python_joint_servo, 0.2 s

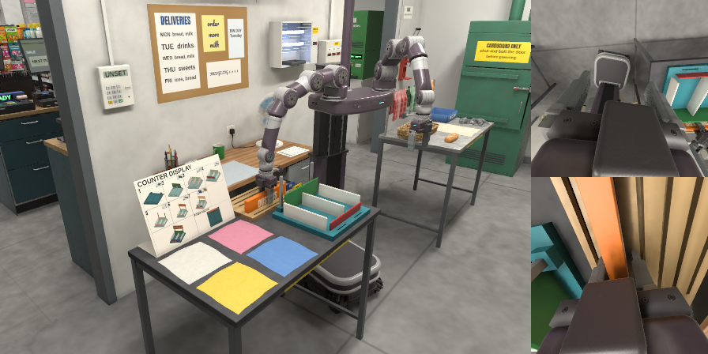R joints 88 93 5 64 0 17 -14, 79 -614 40, 0 0 -100, -96 -27 0, 40. L joints -28 42 27 76 0 35 28, 458 -25 293, 0 0 -100, 0 -100 0, 94. Torso joints 958. Base. Camera 1468 -1557 832, -77 52 -37, 56 83 -1
right.servo_j([1.529, 1.630, 0.094, 1.123, 0.008, 0.289, -0.244])
right.gripper.move(0.040)
left.servo_j([-0.490, 0.741, 0.477, 1.320, 0.001, 0.604, 0.489])
left.gripper.move(0.094)
torso.move(0.958)
base.move(0.000, 0.000, 0.000)

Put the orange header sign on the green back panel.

right.servo_j([1.527, 1.630, 0.094, 1.123, 0.005, 0.289, -0.240])
right.gripper.move(0.000)
